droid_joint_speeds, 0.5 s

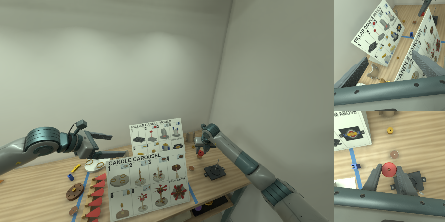R joints 51 26 -46 92 -140 96 41, 729 -197 935, 34 0 -94, 0 -100 0, 43. L joints 37 75 -29 136 -109 57 13, 552 293 1138, 63 -44 -64, -65 -75 -12, 128. Torso joints 791. Base. Camera 147 7 1547, 89 5 -45, 6 -100 0

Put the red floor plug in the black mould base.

[0.02, 0.44, -0.03, 0.36, 0.27, 0.05, 0.29, 0.74, 0.00, 0.00, 0.00, 0.00, 0.00, -0.01, 0.00, 0.00, 0.001, 0.000, 0.000, 0.000]
